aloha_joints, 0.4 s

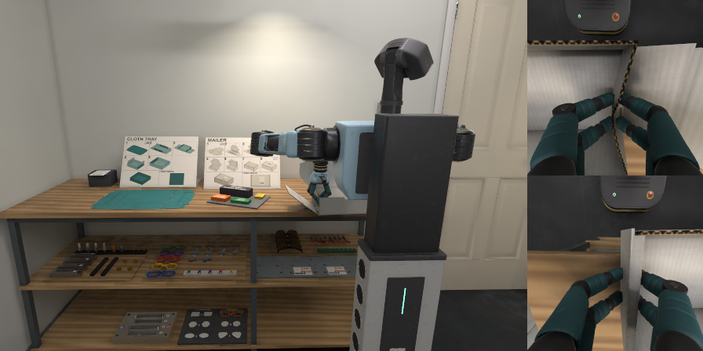R joints 90 36 -106 104 86 -75 -23, 444 -115 44, 0 0 -100, -2 100 0, 3, tips 19 5 126, 19 24 130, -19 24 130, -19 5 127. L joints 82 38 -96 104 81 -80 -23, 448 121 46, 1 0 -100, -1 100 0, 0, tips 19 7 130, 19 -7 124, -19 -6 124, -19 7 125. Torso joints 688. Base. Camera -952 429 514, 97 -4 -25, -4 -100 1
[1.434, 0.669, -1.684, 1.812, 1.407, -1.404, -0.398, 0.00, 0.019, 0.007, 0.130, 0.019, -0.007, 0.124, -0.019, -0.006, 0.124, -0.019, 0.007, 0.125, 1.571, 0.630, -1.847, 1.810, 1.505, -1.301, -0.403, 0.02, 0.019, 0.005, 0.126, 0.019, 0.024, 0.130, -0.019, 0.024, 0.130, -0.019, 0.005, 0.127, 0.688, 0.000, 0.000, 0.000]

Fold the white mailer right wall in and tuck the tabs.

[1.429, 0.666, -1.686, 1.802, 1.406, -1.399, -0.405, 0.00, 0.019, -0.005, 0.125, 0.019, 0.004, 0.118, -0.019, 0.008, 0.116, -0.019, -0.006, 0.117, 1.571, 0.625, -1.846, 1.806, 1.507, -1.302, -0.404, 0.84, 0.019, -0.068, 0.129, 0.019, 0.070, 0.128, -0.019, 0.070, 0.128, -0.019, -0.064, 0.130, 0.687, 0.000, 0.000, 0.000]
